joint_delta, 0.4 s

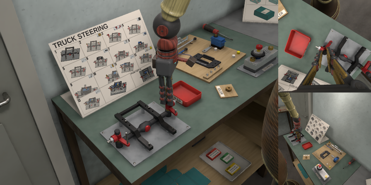R joints -34 22 42 95 0 22 -2, 442 279 968, 0 0 -100, -58 81 0, 15. Torso joints 415. Base. Camera -200 773 1621, 68 -40 -61, -55 -83 -7

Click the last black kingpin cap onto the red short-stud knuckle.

R500515504490499494501485 B500500500
